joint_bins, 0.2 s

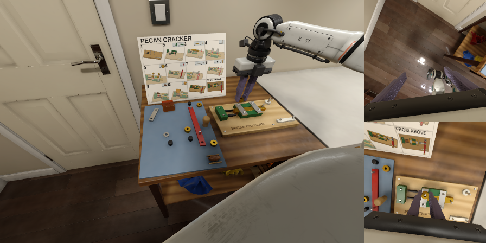R joints 113 76 -110 86 -85 93 -150, 439 -505 83, 0 0 -100, -34 -94 0, 24. L joints 146 73 -123 117 113 -102 62, 347 349 190, 0 0 -100, 33 -94 0, 128. Torso joints 319. Base. Head -29 46. Camera 140 -40 440, 61 -34 -72, -49 -87 0

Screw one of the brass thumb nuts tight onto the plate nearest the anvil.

127 128 128 128 128 127 128 20 128 128 128 128 128 128 128 255 128 128 128 128 128 128
